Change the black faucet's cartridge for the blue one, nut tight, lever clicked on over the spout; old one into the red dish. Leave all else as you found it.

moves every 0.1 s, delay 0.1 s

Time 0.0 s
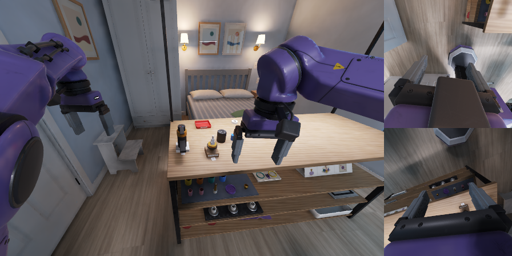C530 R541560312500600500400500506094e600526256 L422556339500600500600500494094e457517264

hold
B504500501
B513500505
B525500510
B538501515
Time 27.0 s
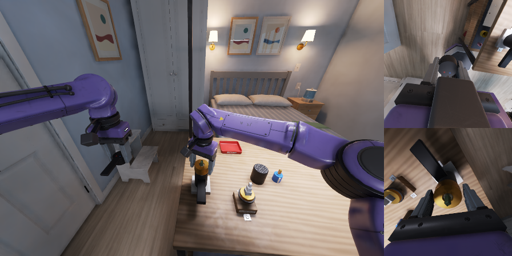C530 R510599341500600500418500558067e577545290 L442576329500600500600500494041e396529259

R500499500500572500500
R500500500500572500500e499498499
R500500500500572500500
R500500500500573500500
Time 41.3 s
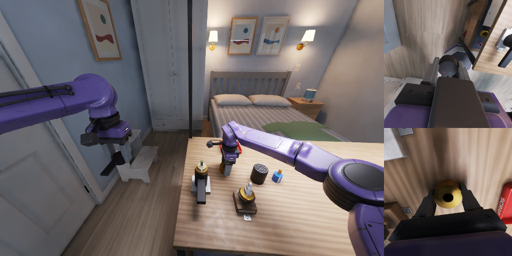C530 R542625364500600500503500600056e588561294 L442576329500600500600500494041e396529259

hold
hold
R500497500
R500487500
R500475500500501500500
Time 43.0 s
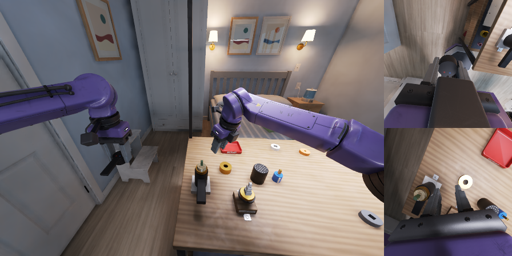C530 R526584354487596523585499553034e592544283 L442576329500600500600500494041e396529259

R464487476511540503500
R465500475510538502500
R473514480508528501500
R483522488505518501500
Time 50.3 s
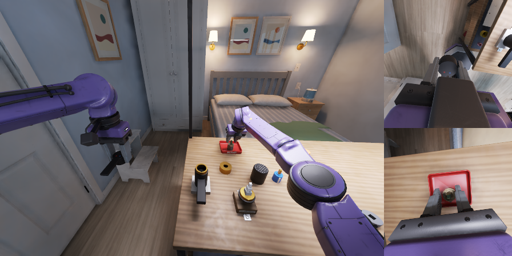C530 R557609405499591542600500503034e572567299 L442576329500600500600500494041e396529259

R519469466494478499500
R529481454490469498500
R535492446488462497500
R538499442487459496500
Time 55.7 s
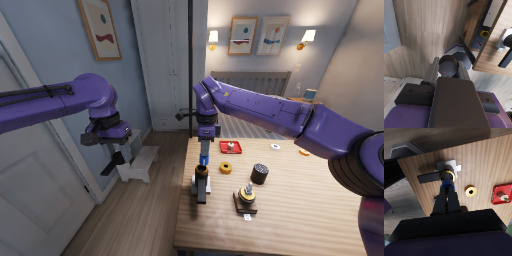C530 R511580341501600499506500600008e573538286 L442576329500600500600500494041e396529259

R499503500
hold
hold
hold
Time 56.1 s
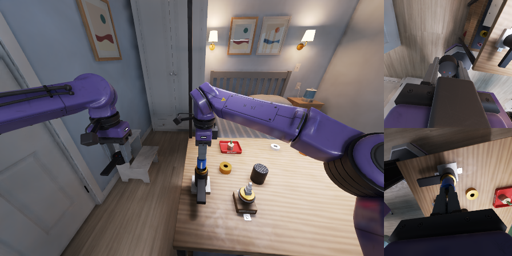C530 R510583341500600500506500600008e573539287 L442576329500600500600500494041e396529259

R501505501
R501510501
R501513500
R501514500
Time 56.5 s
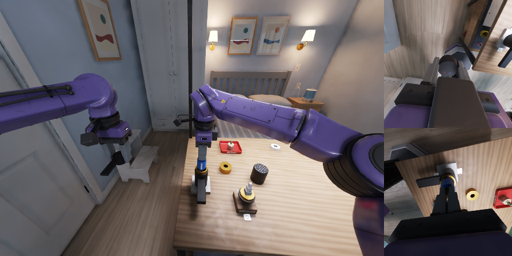C530 R510585341500600500506500600008e573540287 L442576329500600500600500494041e396529259

R500514500
R500516500
R500517499
R500516499
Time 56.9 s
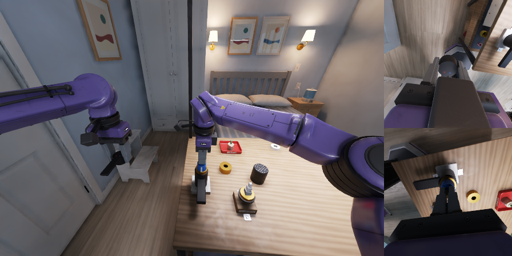C530 R510590341500600500506500600008e575542288 L442576329500600500600500494041e396529259

R500512499
hold
hold
R500503500500499500500
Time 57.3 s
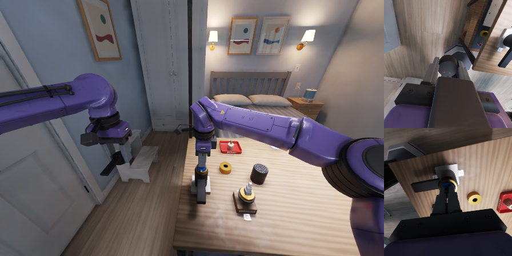C530 R510593341500600500506500600008e576543289 L442576329500600501600500494041e396529259

hold
hold
R500503500500500500522
hold
hold
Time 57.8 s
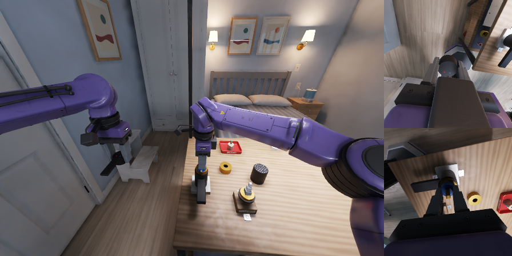C530 R510594341500600500506500600030e576544289 L442576329500600500600500494041e396529259

hold
R500492500500499500500
R500480500500498500500
R506468505500491500500
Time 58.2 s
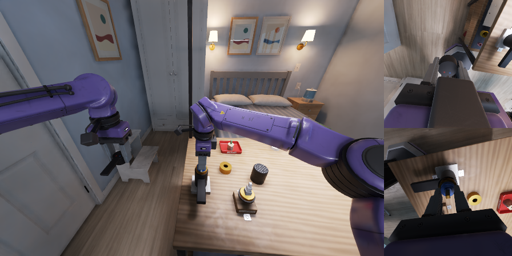C530 R510593341500600500505500600030e576544289 L442576329500600500600500494041e396529259

R517460512500480500500
R532470522500470500540
R546491532500465500540
R554517537500463500540
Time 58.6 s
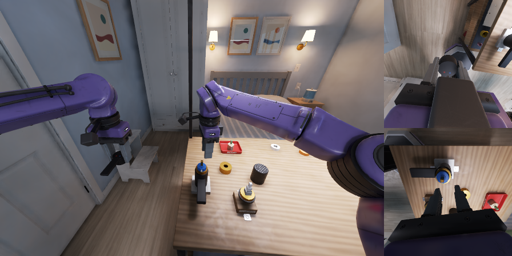C530 R516582346500600500482500598047e575540287 L442576329500600501600500494041e396529259

R555539538500463500513
R551551535500464500500
R546557532500466499500
R537554525500472499500
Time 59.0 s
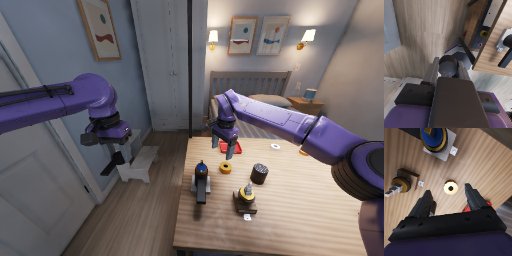C530 R534594358500600500443500582076e581545289 L442576329500600500600500494041e396529259

R524549517500482499500
R513536508501490500500
hold
R501508500
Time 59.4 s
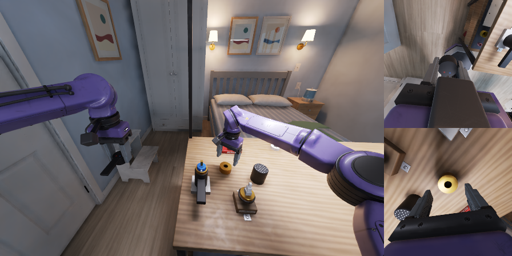C530 R542609363500600500427500568076e585553292 L442576329500600500600500494041e396529258

R500501500500500500500
hold
hold
R500509500
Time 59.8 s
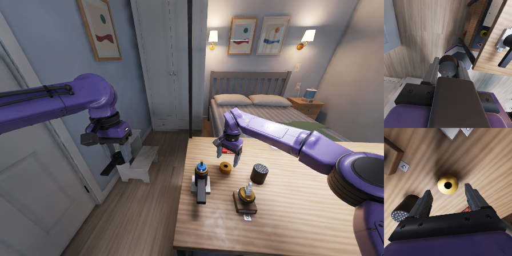C530 R542610363500600500427500568076e586554292 L442576329500600500600500494041e396529259

R500518500
R500527500
R500530500
R500527500
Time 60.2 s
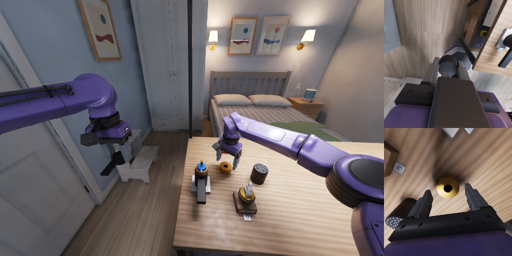C530 R542616364500600500427500568076e586556293 L442576329500600500600500494041e396529259

R500522499
R500515499
R500511500
hold
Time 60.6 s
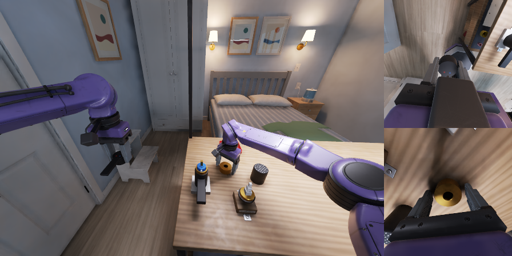C530 R542624363500600500427500568076e587560293 L442576329500600500600500494041e396529259

R500502500
hold
R500500499500500500460
R500500500500500500460
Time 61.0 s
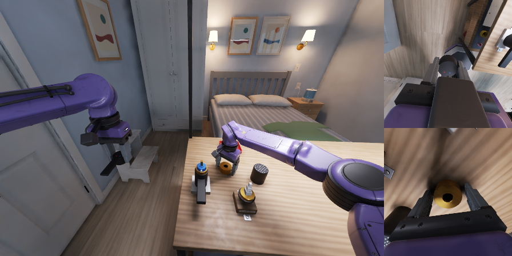C530 R542625363500600500427500568076e587561294 L442576329500600500600500494041e396529259

R500500500500500500460
R500500500500500500490
R500500500500500500490
R500500500500500500490
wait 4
R500488500500499500500
R500474500500496500500
R498454498500490500500
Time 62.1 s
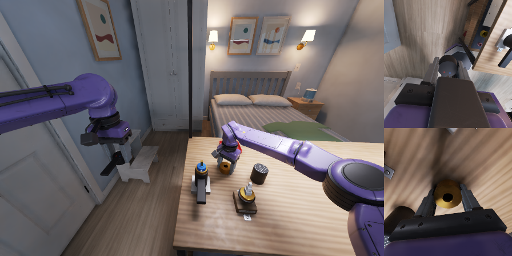C530 R542624363500600500427500568056e587560294 L442576329500600500600500494041e396529259

R493441495500484500500
R483435488500480500500
R473435481500478500500
R465438475500477500500
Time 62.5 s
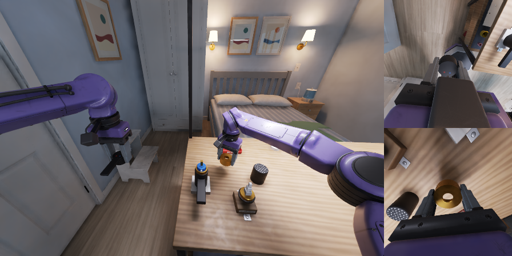C530 R540607362500600500417500556056e585552291 L442576329500600500600500494041e396529259

R460440471500476500500
R456445469500476500500
R453453466500476500500
R451471465499477500500
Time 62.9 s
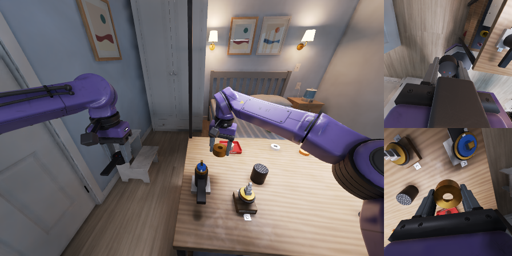C530 R527587353500600501405500532056e579542287 L442576329500600500600500494041e396529259

R453491467499480500500
R465510475499486500500
R479520485500492500500
R491518493
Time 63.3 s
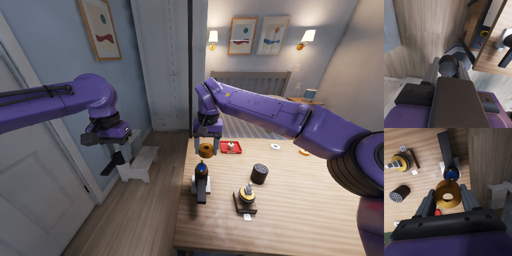C530 R512581343501600500400501509056e573538286 L442576329500600500600500494041e396529259

hold
hold
hold
hold
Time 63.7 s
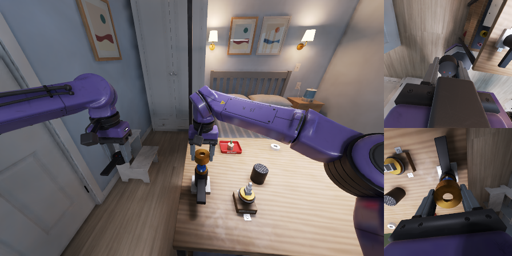C530 R510586341500600500400500506056e573540287 L442576329500600500600500494041e396529259

R501509500
R501518500
R501525500
R500525500
